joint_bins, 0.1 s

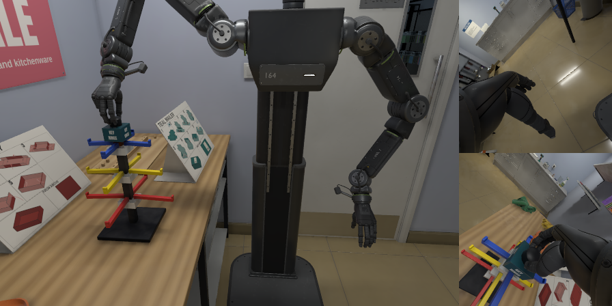R joints 16 139 -71 126 45 12 61, 271 -508 1171, 0 0 -100, 100 -3 0, 24, tips 13 21 104, 21 57 105, 5 58 105, -9 36 47, -18 35 43. L joints -14 46 -67 82 -59 -39 123, 171 267 716, 0 0 -100, -100 0 0, 81, tips 13 10 103, 18 -89 104, 3 -90 105, -11 -90 102, -24 -88 86. Torso joints 917. Base. Camera 1001 -115 1386, -92 -8 -39, -8 100 -2

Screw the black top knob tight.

128 128 128 128 128 128 128 30 125 114 137 129 135 132 128 135 132 128 128 128 128 128 128 128 128 128 128 128 128 128 255 128 128 128 128 128 128 128 128 128 128 128 128 128 128 128 128 128 128 128
